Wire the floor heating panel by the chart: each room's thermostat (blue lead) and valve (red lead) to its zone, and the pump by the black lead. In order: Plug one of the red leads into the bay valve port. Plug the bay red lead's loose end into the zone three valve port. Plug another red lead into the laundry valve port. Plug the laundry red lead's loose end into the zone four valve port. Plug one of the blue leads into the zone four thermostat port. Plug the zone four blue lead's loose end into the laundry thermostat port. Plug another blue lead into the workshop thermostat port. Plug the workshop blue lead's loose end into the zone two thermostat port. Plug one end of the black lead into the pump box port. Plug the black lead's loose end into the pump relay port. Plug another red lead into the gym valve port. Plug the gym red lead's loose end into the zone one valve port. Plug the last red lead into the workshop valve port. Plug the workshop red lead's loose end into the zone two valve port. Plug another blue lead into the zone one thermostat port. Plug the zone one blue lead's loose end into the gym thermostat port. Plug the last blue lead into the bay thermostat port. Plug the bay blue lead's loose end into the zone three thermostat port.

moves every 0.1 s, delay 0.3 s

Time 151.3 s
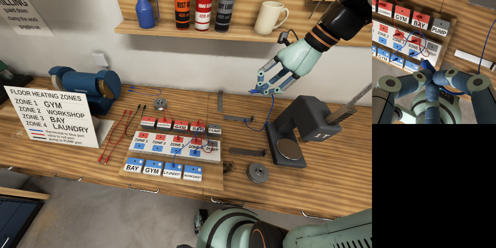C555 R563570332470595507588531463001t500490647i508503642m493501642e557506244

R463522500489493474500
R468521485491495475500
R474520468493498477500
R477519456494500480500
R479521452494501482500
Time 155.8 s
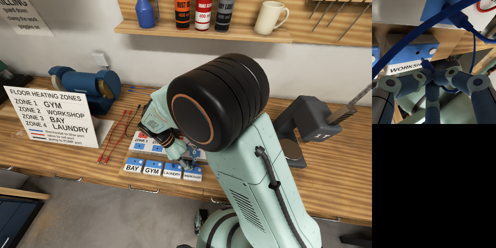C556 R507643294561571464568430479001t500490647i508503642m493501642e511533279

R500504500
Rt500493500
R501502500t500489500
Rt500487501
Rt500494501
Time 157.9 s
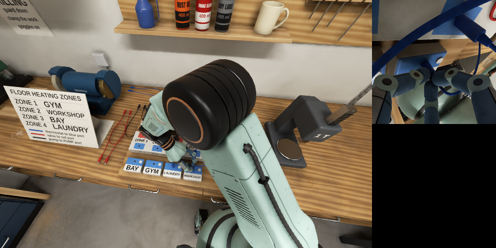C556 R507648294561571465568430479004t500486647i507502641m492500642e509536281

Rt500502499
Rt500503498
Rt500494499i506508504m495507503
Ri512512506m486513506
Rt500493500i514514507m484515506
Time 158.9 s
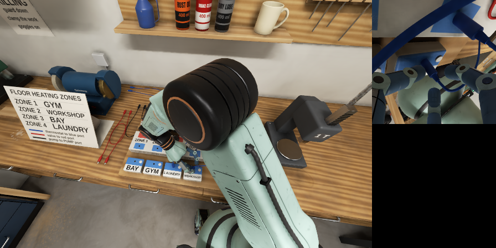C556 R507647294561571465569430479028t500479646i519512647m481511647e509535280

R498498501m501499500
R496494503
R492489505
R489485506
R485480508
R482476510
R483475512501497500500
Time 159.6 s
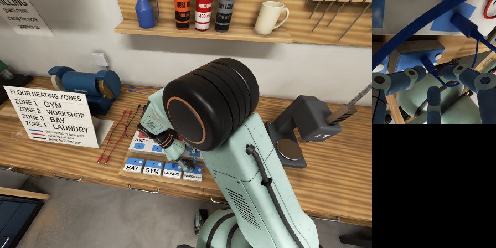C556 R505645295561571465569430479024t500480646i518510647m483510647e509535280

R487477514501493502500
R493478516501486504500
R500481517501479507500
R506484519501471510500
R512486520501465512500
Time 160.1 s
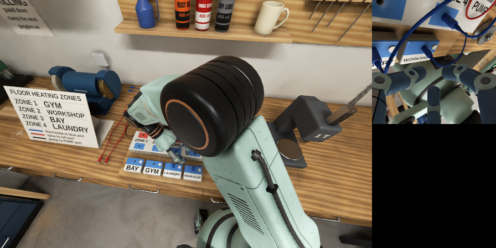C556 R497633301562572468571432481024t500480646i518510647m483510647e509532277

R515487521500462513500
R517488521498462513500
R520491520495462513500
R523494518494461512500
R527498517493461510500
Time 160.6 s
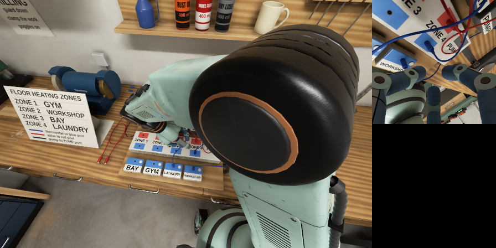C556 R501624313555584502581446524024t500480646i518510647m483510647e520520266

R529500514492462509500
R531502513491461508500
R533503514491460506500
R532504514490461504500
R531503514489461503500
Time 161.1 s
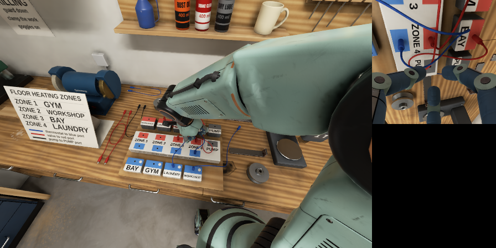C556 R513622323526594521552468579024t500480646i518510647m483510647e539510255

R531503514489461501500
R531504514489460499500
R530504514489460497500
R531504514489459495500
R530505514490460493500
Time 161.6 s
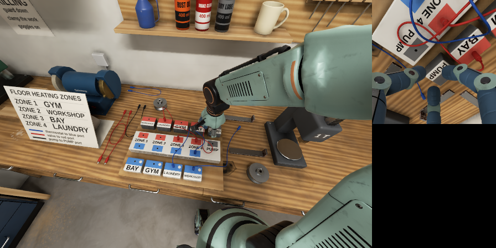C556 R530624330505599513486488598024t500480646i518510647m483510647e548509256

R530505514491461492500
R529506513492460491500
R528507513493460490500
R526510512495460489500
R524513510497461488500
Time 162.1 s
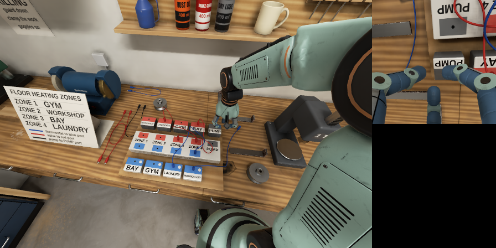C556 R547626337510599498423510563024t500480646i518510647m483510647e550514268

R523516509499460487500
R521518509501460487500
R520519509503461488500
R520520508504461489500
R517521506505465490500
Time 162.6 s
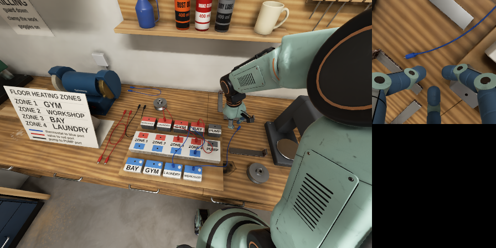C556 R562632343531595504405531494024t500480646i518510647m483510647e550518274

R514522505505470492500
R509521503504478495500
R505519501503486498500
R502514500502492499500
R500510500
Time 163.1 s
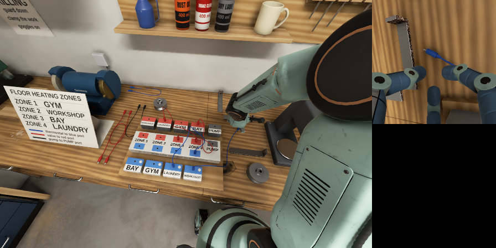C556 R573643348538587533436550442024t500480646i517510647m483510647e553519276

hold
hold
hold
R503505503
R506510506
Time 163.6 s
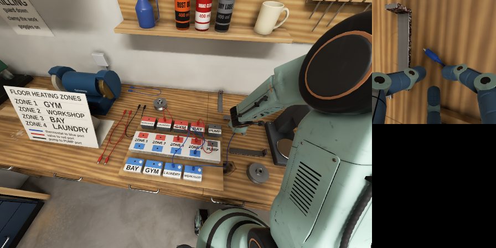C556 R574650349535585540446553435024t500480646i517510647m483510647e554521280

R510516510500500501500
R512520513
R510523511
R506520507
R503515504
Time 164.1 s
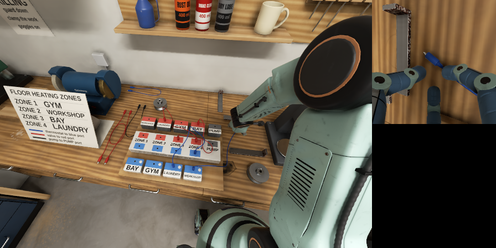C556 R577654352534585540445553435024t500480646i517510647m483510647e555524284

R501511502
R500507500
R500504499
Rm500502501
R501503500i500503501m500503501
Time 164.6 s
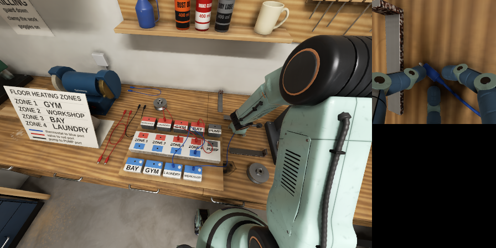C556 R580663355534585541445553435024t500480646i517509646m483509646e557532293

Ri500504501m500504501
Rm500505501
Ri491497501m509498501
Ri485493493m515494494
Rm513495494
Ri490496494m509497495
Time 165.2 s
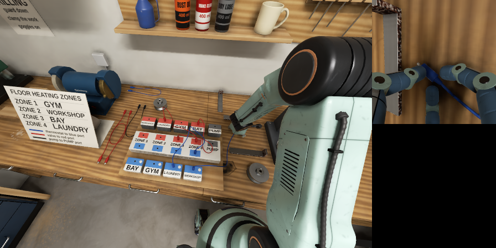C555 R580664355534585541445553435022t500480646i517507646m483507646e558532293

Ri493499497m508498497
Rm508499497
Rm509498496
hold
hold
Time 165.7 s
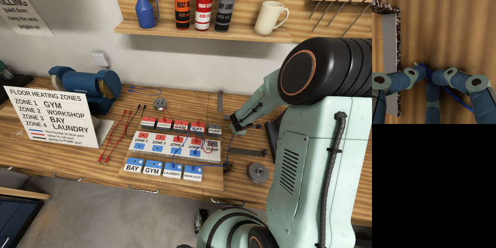C556 R580664355534585541445553435008t500480646i507502643m492502643e558532293

hold
R500495501
R500488501
R500481500
R500478499
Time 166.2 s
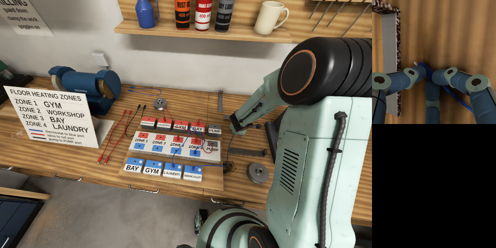C556 R580664355534585541445553435007t500480646i508502643m493502643e558532293

R500485500
hold
R500500501
hold
hold
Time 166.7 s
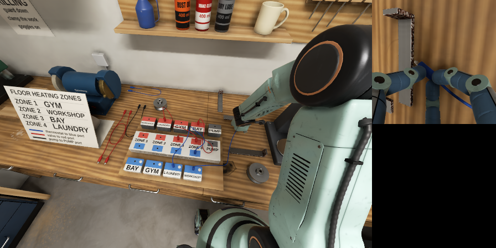C555 R580656355534585541445553435007t500480646i508502643m493502643e557527287

Rt500507500i489496494m510496494
Ri484493488m515494489
Ri484494489
Rt500507499
Rt500510499
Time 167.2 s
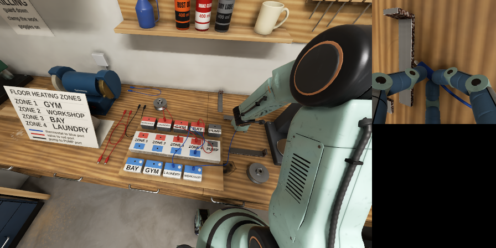C556 R580656355534585540445553435005t500483647i507501643m493501643e557527287

Rt500512498
Rt500512496
hold
hold
hold
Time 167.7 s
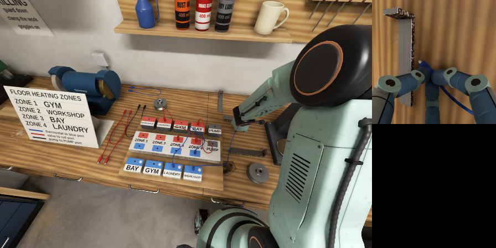C556 R580656355534585540445553435002t500487649i507501643m493501643e557527287

hold
R499496500500499501500
R498491500
R495482499499499501500
R490473498497499502500
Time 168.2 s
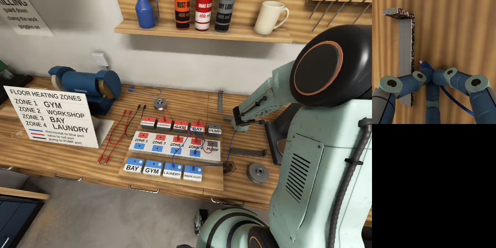C556 R580656355534585540445553435001t500489648i507502643m493502643e557527287

R486465498495499503500
R483460497494498504500
R479456496493498504500
R476453496492498505500
R474452496491497506500
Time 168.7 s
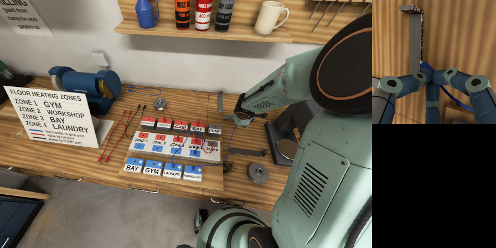C556 R575642354530588537445547431001t500489648i507502643m493502643e556520278

R474450495491497506500
R474450495491497506500
R474450495491497506500
R471453495490496506500
R468458494489496506500
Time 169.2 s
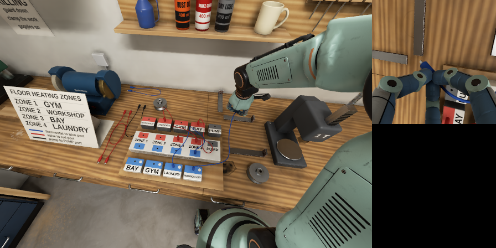C556 R561616351519595525444532423001t500489648i507502643m493502643e553512263

R463465493488495507500
R458472492487494508500
R453478491485493508500
R449481490484492509500
R449484491484491508500
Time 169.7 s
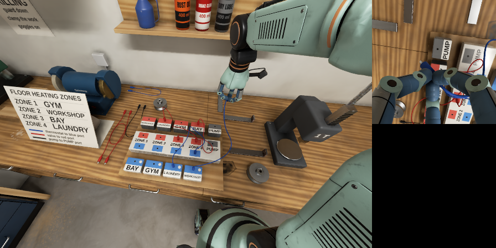C556 R543594347506599508449510415001t500489648i507502643m493502643e551510258

R448485490484491508500
R448488490484492508500
R450491490484492507500
R453500488485492505500
R456511487486493504500
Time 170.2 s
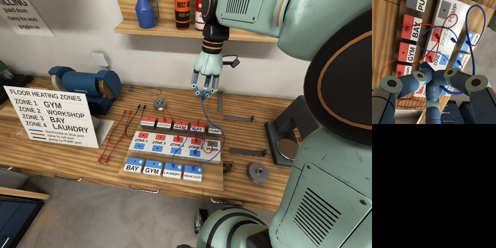C556 R515584341492598480464479409001t500489648i507502643m493502643e545515269

R460523486487495504500
R464533485488496503500
R467540484489496503500
R468544484490496503500
R469544484491497502500
